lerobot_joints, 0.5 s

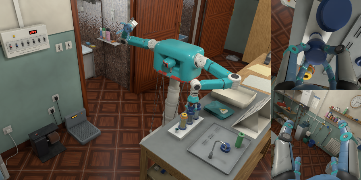R joints 45 82 15 130 -102 63 -32, 412 -292 1447, 90 44 -7, 39 -86 -33, 126, tips 0 -73 123, 72 0 123, 0 72 123, -72 0 123. L joints 29 84 -32 121 -95 88 -160, 350 406 985, -1 0 -100, -92 39 1, 43, tips 0 28 123, 27 0 123, 0 -28 123, -29 0 122. Torso joints 514. Base. Camera 1658 1071 1996, -61 -60 -52, -71 71 2
{"right_j1.pos": 45.1, "right_j2.pos": 82.1, "right_j3.pos": 15.2, "right_j4.pos": 129.7, "right_j5.pos": -102.1, "right_j6.pos": 62.8, "right_j7.pos": -32.0, "right_grip.pos": 100, "right_thumb_x.pos": 0.0, "right_thumb_y.pos": -72.6, "right_thumb_z.pos": 123.2, "right_index_x.pos": 72.4, "right_index_y.pos": 0.0, "right_index_z.pos": 123.3, "right_middle_x.pos": 0.0, "right_middle_y.pos": 72.4, "right_middle_z.pos": 123.3, "right_ring_x.pos": -72.4, "right_ring_y.pos": 0.0, "right_ring_z.pos": 123.3, "left_j1.pos": 29.2, "left_j2.pos": 83.7, "left_j3.pos": -32.2, "left_j4.pos": 121.3, "left_j5.pos": -95.2, "left_j6.pos": 88.0, "left_j7.pos": -160.4, "left_grip.pos": 34, "left_thumb_x.pos": 0.0, "left_thumb_y.pos": 27.6, "left_thumb_z.pos": 122.6, "left_index_x.pos": 27.3, "left_index_y.pos": 0.0, "left_index_z.pos": 122.7, "left_middle_x.pos": 0.0, "left_middle_y.pos": -28.5, "left_middle_z.pos": 122.5, "left_ring_x.pos": -28.9, "left_ring_y.pos": 0.0, "left_ring_z.pos": 122.3, "t1.pos": 514.4, "forward.pos": 0.0, "left.pos": 0.0, "turn_left.pos": 0.0}

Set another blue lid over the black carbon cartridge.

{"right_j1.pos": 45.2, "right_j2.pos": 82.1, "right_j3.pos": 15.1, "right_j4.pos": 129.7, "right_j5.pos": -102.2, "right_j6.pos": 62.8, "right_j7.pos": -32.0, "right_grip.pos": 100, "right_thumb_x.pos": 0.0, "right_thumb_y.pos": -72.5, "right_thumb_z.pos": 123.2, "right_index_x.pos": 72.3, "right_index_y.pos": 0.0, "right_index_z.pos": 123.3, "right_middle_x.pos": 0.0, "right_middle_y.pos": 72.3, "right_middle_z.pos": 123.3, "right_ring_x.pos": -72.3, "right_ring_y.pos": 0.0, "right_ring_z.pos": 123.3, "left_j1.pos": 29.1, "left_j2.pos": 83.3, "left_j3.pos": -32.5, "left_j4.pos": 121.0, "left_j5.pos": -95.5, "left_j6.pos": 87.8, "left_j7.pos": -160.9, "left_grip.pos": 40, "left_thumb_x.pos": 0.0, "left_thumb_y.pos": 31.5, "left_thumb_z.pos": 122.7, "left_index_x.pos": 31.1, "left_index_y.pos": 0.0, "left_index_z.pos": 122.8, "left_middle_x.pos": 0.0, "left_middle_y.pos": -32.0, "left_middle_z.pos": 122.5, "left_ring_x.pos": -32.6, "left_ring_y.pos": 0.0, "left_ring_z.pos": 122.4, "t1.pos": 514.4, "forward.pos": 0.1, "left.pos": 0.0, "turn_left.pos": 0.0}
